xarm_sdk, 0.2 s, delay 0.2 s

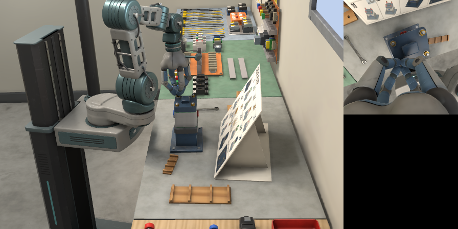R 303 148 999, 7 -6 -100, -79 -61 -2, 7, tips 0 -13 158, 12 0 158, 0 13 157, -13 0 157. Base. Camera 767 -1436 1713, -27 86 -44, 96 27 -5
arm.set_servo_cartesian([303.1, 147.8, 999.3, -178.9, -5.0, -52.3])
arm.set_gripper_position(35)
arm.move_thumb(0.0, -12.7, 157.8)
arm.move_index(12.5, 0.0, 158.0)
arm.move_middle(0.0, 12.9, 157.5)
arm.move_ring(-12.7, 0.0, 157.3)
base.move(0.0, 0.0, 0.0)

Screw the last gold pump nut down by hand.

arm.set_servo_cartesian([303.1, 147.4, 990.3, -176.5, -3.8, -80.9])
arm.set_gripper_position(30)
arm.move_thumb(0.0, -12.6, 157.2)
arm.move_index(11.4, 0.0, 156.8)
arm.move_middle(0.0, 11.7, 156.8)
arm.move_ring(-12.1, 0.0, 156.8)
